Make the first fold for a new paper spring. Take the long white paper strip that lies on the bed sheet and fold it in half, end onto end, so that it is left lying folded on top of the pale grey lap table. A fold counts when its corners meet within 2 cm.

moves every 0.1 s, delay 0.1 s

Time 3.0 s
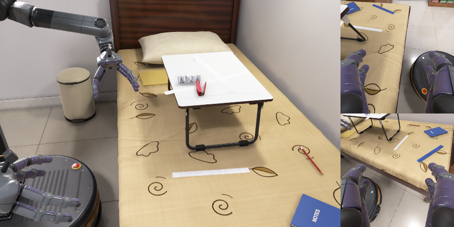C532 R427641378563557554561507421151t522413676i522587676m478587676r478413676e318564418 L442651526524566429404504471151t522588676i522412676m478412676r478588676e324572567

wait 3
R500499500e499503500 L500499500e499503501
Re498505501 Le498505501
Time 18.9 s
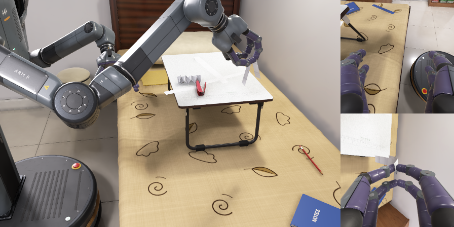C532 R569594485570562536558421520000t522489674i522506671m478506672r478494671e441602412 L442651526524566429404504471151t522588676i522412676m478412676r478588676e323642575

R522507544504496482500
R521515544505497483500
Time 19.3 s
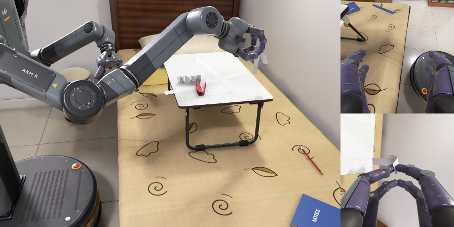C532 R579597505580541544537409518000t522489674i522506671m478506672r478494671e440607424 L442651526524566429404504471151t522588676i522412676m478412676r478588676e323642575

R506542524504500489500
R495548510501500496500
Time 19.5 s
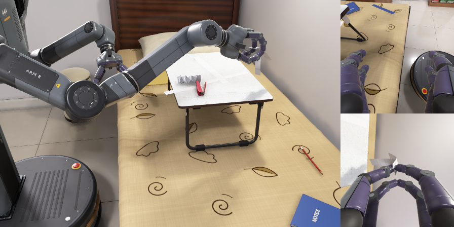C532 R582605513583532545528405515000t522489674i522505671m478506672r478494671e437612429 L443652526524566429404504471151t522588676i522412676m478412676r478588676e323642575

R485547498498500504500
R479541490495500510500e492509482
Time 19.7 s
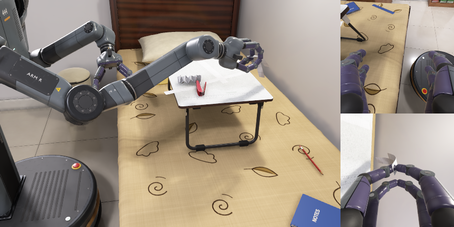C532 R580616514583532545528405515000t522489674i522505671m478506672r478494671e434616428 L443652526524566429404504471151t522588676i522412676m478412676r478588676e323642575

R476534488493500514500
R475528487492500516500
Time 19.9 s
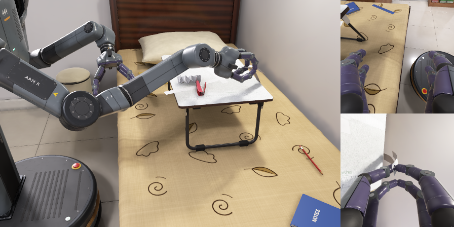C532 R576622512581538544533407518000t522489674i522505671m478506672r478494671e433617426 L442652526524566429404504471151t522588676i522412676m478412676r478588676e324642575

R475523488492499517500
R478519489492499516500
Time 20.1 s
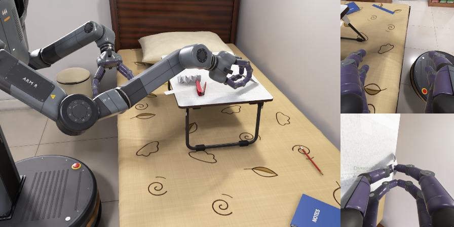C532 R569630508575552541546415525000t522489674i522505671m478506672r478494671e433616420 L442651526524566429404504471151t522588676i522412676m478412676r478588676e324642575

R482516490493500514500
R485513492494500511500
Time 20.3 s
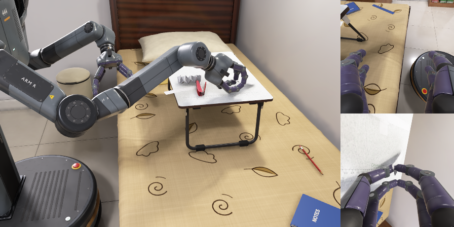C532 R565634506569562538554421530000t522489674i522505671m478506672r478494671e433615419 L442651526524566429404504471151t522588676i522412676m478412676r478588676e324642575

R488509494496500509500
R494504497498500505500
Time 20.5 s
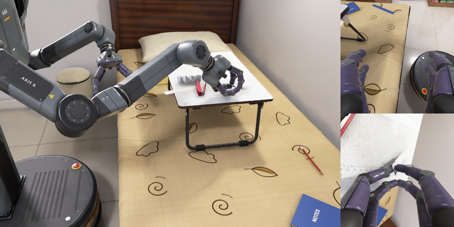C532 R561637504564568535560427533000t522489674i522505671m478506672r478494671e434615419 L443651526524566429404504471151t522588676i522412676m478412676r478588676e324642575

R498501499499500502500
hold
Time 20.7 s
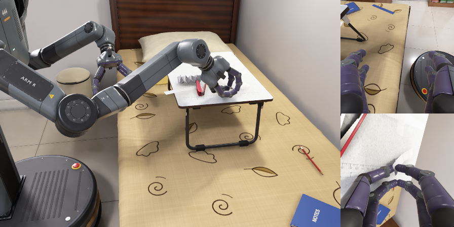C532 R560638503563570534562429533000t522489674i522505671m478506672r478494671e434615419 L442651526524566429404504471151t522588676i522412676m478412676r478588676e324642575

R500500500
Ri500465477m500465477r500535477
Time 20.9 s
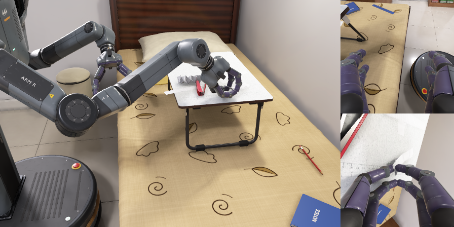C532 R560638503562570534562429534000t522489674i522505671m478506672r478494671e434615419 L443651526524566429404504471151t522588676i522412676m478412676r478588676e324642575

R500499500499500501500t500513492i500482489m500481489r500519489
R500499500499500502500t500482501i500519503m500518503r500482503
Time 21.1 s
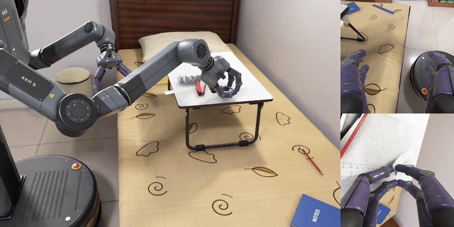C532 R560638503562571534562430534000t522489674i522505671m478506672r478494672e434614419 L443651526524566429404504471151t522588676i522412676m478412676r478588676e324642575

R501499500499500503500t500462503i500546505m500545505r500455505
R501499500498500504500t500457503i500552505m500547504r500453504
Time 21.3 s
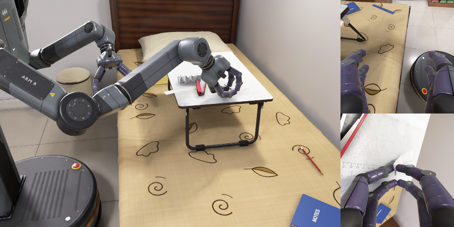C532 R560638503560573533564431535031t522471675i522521674m478522675r478478675e435613420 L442651526524566429404504471151t522588676i522412676m478412676r478588676e324642575

R500498500497500505500t500473500i500534501
R499503500496500507500t501479499i500513499r500482499
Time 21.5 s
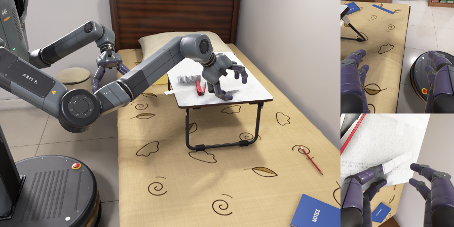C532 R561635503558575532566434536077t522456676i522552676m478550676r478454676e437611421 L442651526525566429404504471151t522588676i522412676m478412676r478588676e324642575

R497502499496500508500t501483500i500503500r500486500
R494496497495500508500t501483500r500487500
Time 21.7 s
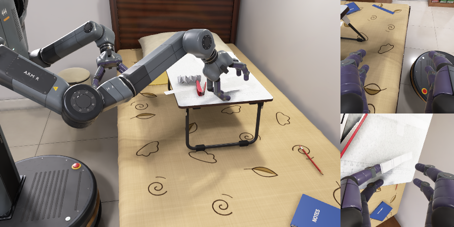C532 R560635503555578530568437537084t522451675i522554676m478554676r478450675e438610422 L442651526525566429404504471151t522588676i522412676m478412676r478588676e323642575

R489485494494500510500t500486500r500490500
R486474493494500511500t500491500r500498500
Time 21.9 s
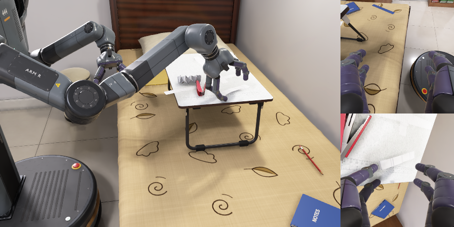C532 R558634502550583527572444540095t523440675i522555676m478554676r478442676e440607424 L443652526524566429404504471151t522588676i522412676m478412676r478588676e323642575

R483462493494501510500t500504500r500504500
R479458492494501509500t500508501r500505500
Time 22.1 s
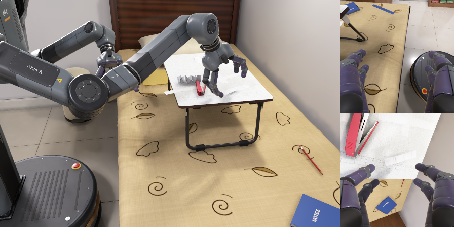C532 R554625500542588522577453542099t523437675i522555676m478554676r478441676e443601426 L443651526524566429404504471151t522588676i522412676m478412676r478588676e324642575

R476457491495500507500t500508501r500504500
R475459490496500506500t500505500e506484494
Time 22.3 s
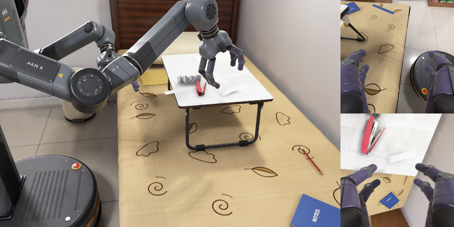C532 R548615498537591518580458544092t523443676i522555676m478554676r478444676e445598425 L442651526524566429404504471151t522588676i522412676m478412676r478588676e324642575

R474461490496500505500
R473464490496500504500
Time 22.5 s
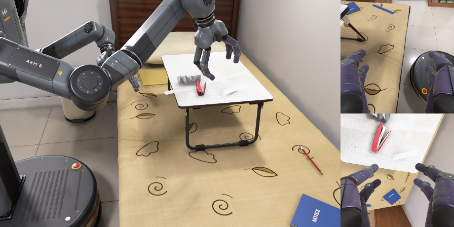C532 R542607495534593516581462545090t523446676i522555676m478554676r478445676e446595424 L443651526524566429404504471151t522588676i522412676m478412676r478588676e323642575

R474470491
R478476492498501502500
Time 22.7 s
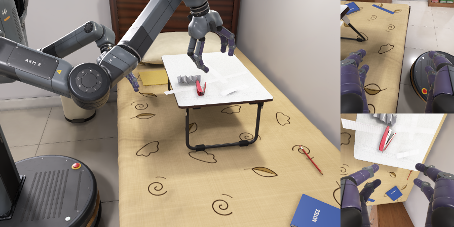C532 R537600493533593514581464546090t523446676i522555676m478554676r478445676e446594422 L442651526524566429404504471151t522588676i522412676m478412676r478588676e323642575

R487487495
hold
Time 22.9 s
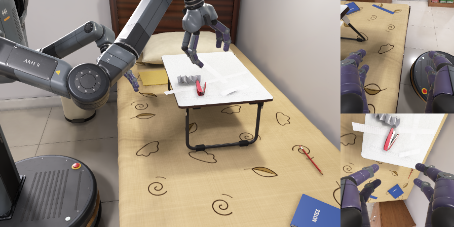C532 R533597492533594513582465546090t523446676i522555676m478554676r478445676e446594421 L442651526524566429404504471151t522588676i522412676m478412676r478588676e323642575

hold
hold
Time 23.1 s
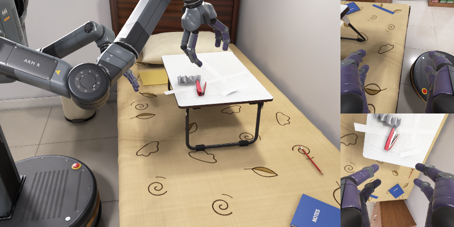C532 R533597492532594512582466546090t523446676i522555676m478554676r478445676e446594421 L443651526524566429404504471151t522588676i522412676m478412676r478588676e323642575

hold
hold
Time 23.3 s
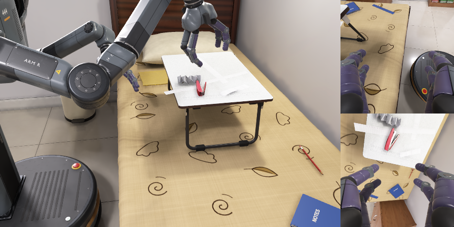C532 R533597492532594512582466546090t523446676i522555676m478554676r478445676e446594421 L443651526524566429404504471151t522588676i522412676m478412676r478588676e323642575

hold
hold
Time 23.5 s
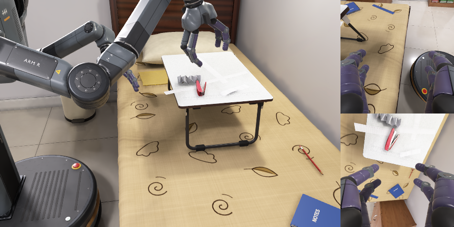C532 R533597492532594512582466546090t523446676i522555676m478554676r478445676e446594421 L443651526524566429404504471151t522588676i522412676m478412676r478588676e323642575

hold
hold
